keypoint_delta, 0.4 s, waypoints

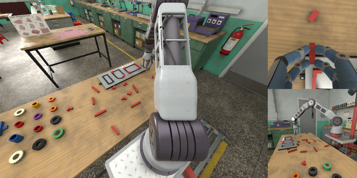R 119 509 743, 0 100 -1, -76 -1 -65, 8, tips 18 -12 147, 18 12 147, -18 11 146, -18 -13 146. Base. Head -36 47. Camera 574, 0 74 68, 100 0 0

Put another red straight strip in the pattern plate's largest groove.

R351503507493500494504500505t500512495i500482492m500484493r500515494 B500500500 E501500
